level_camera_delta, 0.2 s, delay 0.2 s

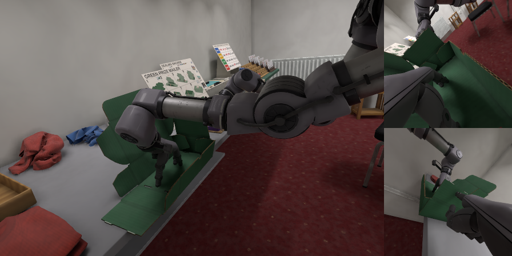R 34 311 762, -29 94 -20, -78 -35 -51, 0, tips 31 82 89, 31 149 89, 5 40 64, -11 38 58, -27 36 55. L -111 355 574, -10 99 7, -43 2 -90, 96, tips 15 9 123, 26 -106 124, 5 -107 125, -11 -40 66, -27 -38 59. Base. Camera 1150, -4 36 93, 99 11 0

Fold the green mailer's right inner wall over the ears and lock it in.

R509500513500500500500t500500499i500499501m500501500r500500500l500500500 L504511497499500499500t501499500i500500500m500503501r500500500l500500501 B500500500
